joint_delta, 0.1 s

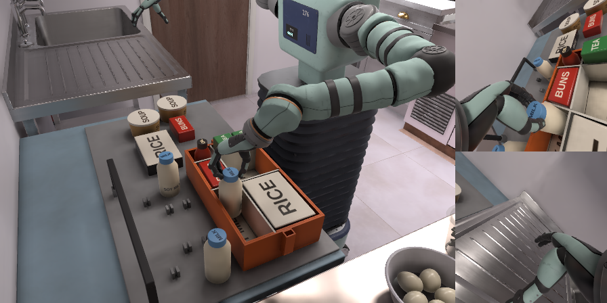R joints 87 112 -85 112 101 -54 47, 461 -458 250, 0 1 -100, 100 -9 0, 81, tips 13 -22 96, 18 101 97, 3 101 98. L joints 52 89 -54 98 112 -49 1, 518 382 154, 0 0 -100, -87 50 0, 29, tips 13 -19 104, 18 -60 105, 4 -60 105. Torso joints 250. Base. Camera 780 924 649, -34 -73 -59, -91 42 0

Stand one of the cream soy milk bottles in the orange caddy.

R500500500500500501500500t500501501i500500499m500500500 L484489496497480522494485t502483496i499513497m500504499 B500500500
